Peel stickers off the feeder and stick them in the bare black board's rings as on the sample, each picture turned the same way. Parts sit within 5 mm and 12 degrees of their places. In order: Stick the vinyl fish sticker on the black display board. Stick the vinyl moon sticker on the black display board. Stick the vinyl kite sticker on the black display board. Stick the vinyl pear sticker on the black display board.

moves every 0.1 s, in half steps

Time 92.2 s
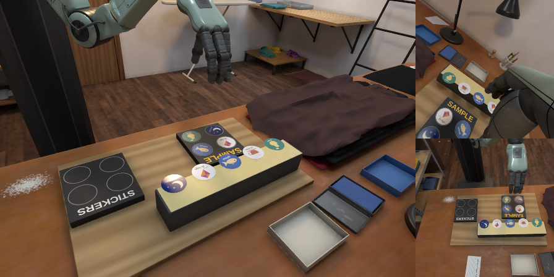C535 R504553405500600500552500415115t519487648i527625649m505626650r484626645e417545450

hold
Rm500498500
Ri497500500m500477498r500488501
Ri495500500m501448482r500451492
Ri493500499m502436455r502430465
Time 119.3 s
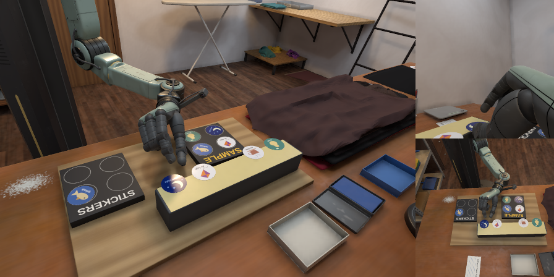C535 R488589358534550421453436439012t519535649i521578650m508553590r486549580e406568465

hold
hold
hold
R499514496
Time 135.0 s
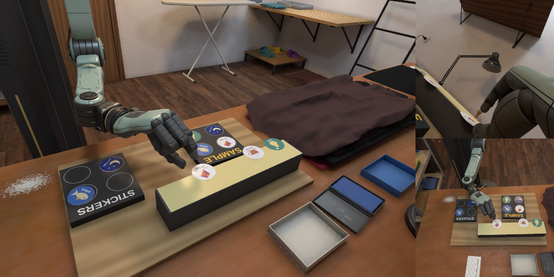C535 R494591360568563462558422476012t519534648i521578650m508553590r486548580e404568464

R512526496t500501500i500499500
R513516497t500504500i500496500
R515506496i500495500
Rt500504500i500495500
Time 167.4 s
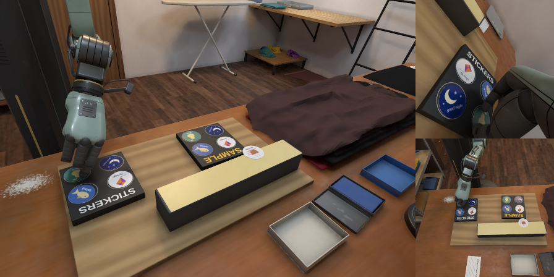C535 R432603364465592485538500407009t520537648i521577649m508552588r487548578e399567473

Ri502488497
Rt500508498i501491498m500500496r500500496
Rt500502500i500499500m500500496
Rt500497501i499505502m500500496r500500497
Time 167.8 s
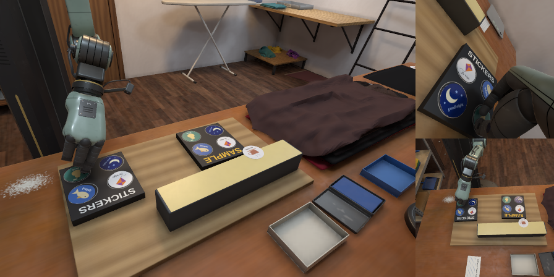C535 R432603364465592486538500407000t520543647i522568647m508552583r487549574e399567473

R497502502m500500497r500501497
R497502505m500501497
R495502507t499493502i498510503m499501508r500500507
R492504506500500500500i498511503r500499507
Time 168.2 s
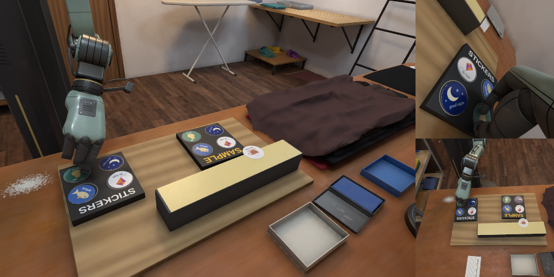C535 R432603366465593486538500408006t519537648i521573649m508552585r487549576e399567474

R492504506i499511503r500499507
R493504508t500499500i498510502
R494506505m500500501
R494506502i498507501
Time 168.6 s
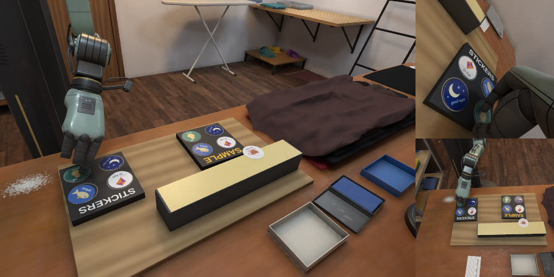C535 R431602367465593485538500408012t519535649i520579651m508553590r487548580e398567476

R496506501
hold
Ri499504500
hold
R499504498
R499494498i499503501
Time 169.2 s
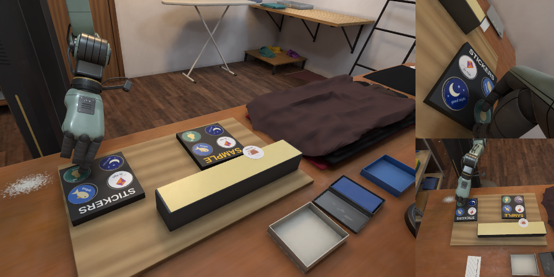C535 R431602367465593485538500408013t519535649i520581650m508553590r487548580e398567477

R496484501
R490484513505500503500i500498500
R486494524509500505500i500496499
R491506517509500505500i500496499
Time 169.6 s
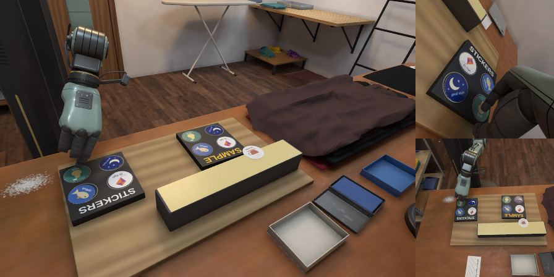C535 R428600371463592490538505408012t519535649i520580651m508553590r487548580e398567477

R498512504509500505500i500497499
R502512499
R502510499i500499500
R498500501
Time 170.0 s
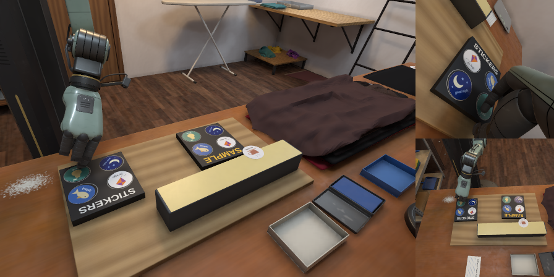C535 R428602370461592492538508408011t519535649i521577650m508553590r487548580e398567475

R497494502501500502500
R491494495
R486498488
R489506493
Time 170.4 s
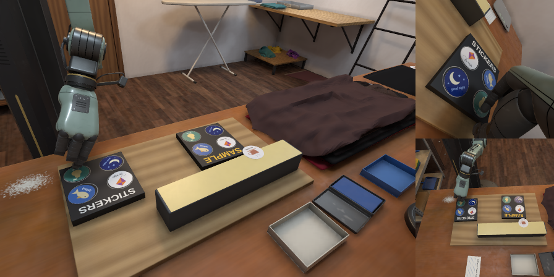C535 R426602369460592493538509408011t519535649i520578650m508553590r487548580e399567475

R496508498
R500506500
hold
hold
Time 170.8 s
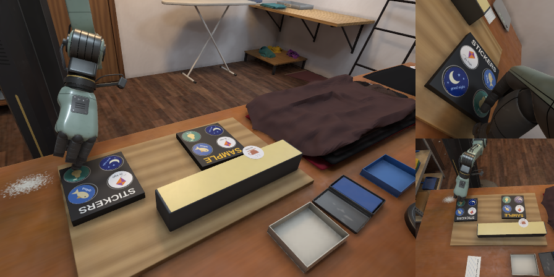C535 R426602369460592492538509408011t519535649i521577650m508553590r487548580e399567475

R502478499
R502450499t500498500i499502500
R500434500t500495500i499505500
R496430508t500492500i499508500
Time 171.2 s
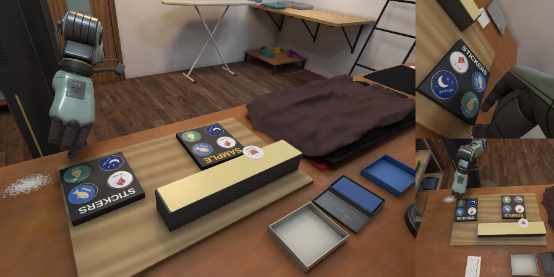C535 R426591369460592492538509408016t519532649i520580650m508553590r487548580e400568472

R489428521t500490500i499510500
R482428532t500491500i499509500
R477432536
R479440532
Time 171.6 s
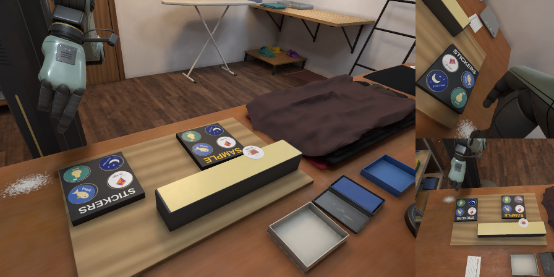C535 R422575376461592492538508408030t519522649i519590650m508553590r487548580e401568471

R488464520
hold
hold
hold
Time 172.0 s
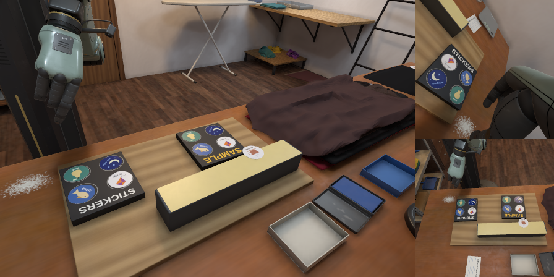C535 R421572378460592493538509408031t519522649i519591650m508553590r487548580e401568471

hold
hold
R531518491t500506500i500495500
R564538480500498497500t501509500i501492500
R579546474502496496500t500512500i501489500
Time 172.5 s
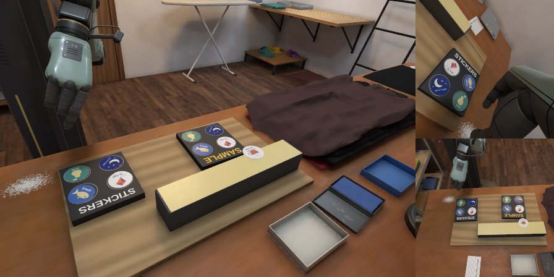C535 R428577376461592493539509408024t519526649i520587650m508553590r487548580e402568469

R583548473502496496500t500505500i500494500
R586548473499496496500t500504500i500494500
R583550476499496496500i500496499
R571554480502496496500t500507498i501491498m500500498r500501498
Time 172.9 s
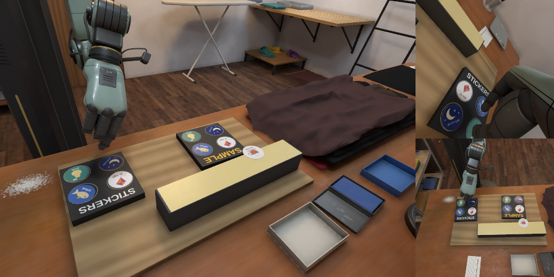C535 R446588370463592493541509409013t519533649i520578650m508553590r487548580e406568462

R555556482t500500499i500499500m501500500r500501500
R531556491499498496500t500499500m500500501
R510552497t500498501m500500501r500500501
R500536500
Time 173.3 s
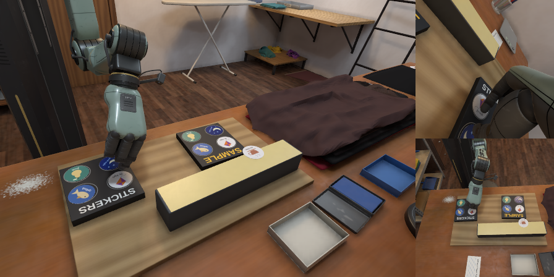C535 R454600367464593493542509410012t519534648i521577650m508552590r487549580e407567461

R498518501
R500508500
R500504500
R498498501i500501500
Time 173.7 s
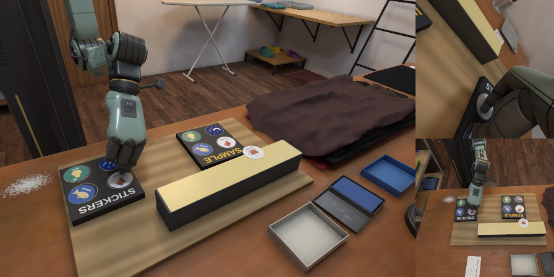C535 R454602367465593492542509410011t519535649i521577650m508552590r487549580e407567462

R498494501
R491494495
R481498489
R484506492
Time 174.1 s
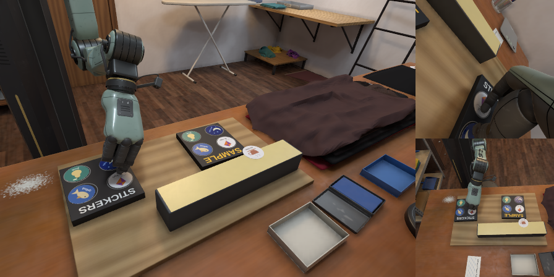C535 R452601366465593493542509410011t519535649i521577650m508553590r487549580e406568462

R493510498
R500508500
hold
hold
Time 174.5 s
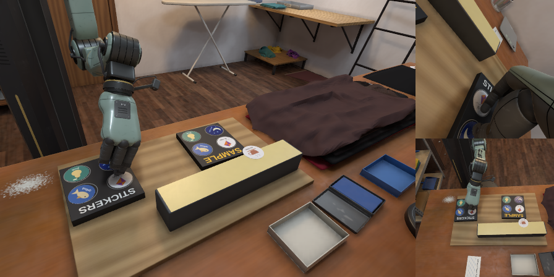C535 R452602366465593492543508410011t519535649i521577650m508553590r487549580e406568462

R502478499
R503450498t500498500i499504501
R503434500t500495500i499506500
R499430508t500491500i499509500
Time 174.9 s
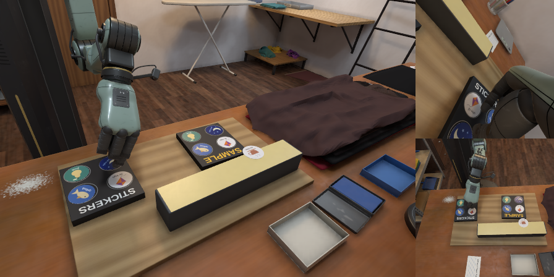C535 R452593366465593492543508410015t519533649i520580650m508553590r487549580e408567460

R489426521t500490500i499510500
R482426532t500492500
R477432536i500504500
R480440533
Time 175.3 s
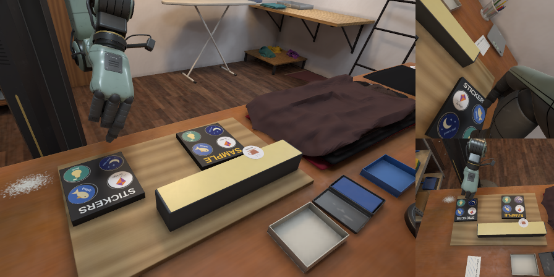C535 R448577372465593492543508410030t519523649i519590650m508553590r487549580e409567459

R488464520
hold
hold
hold
